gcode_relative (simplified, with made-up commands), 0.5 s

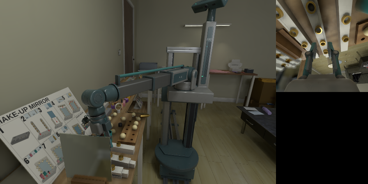R 797 -412 73, 1 18 -98, -94 33 6, 32. Base. Camera 1306 -194 492, -94 -15 -29, -16 99 1

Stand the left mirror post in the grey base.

G91 G1 X0.5 Y-21.0 Z-5.9 A14.0 B-6.6 C12.9 S39.9
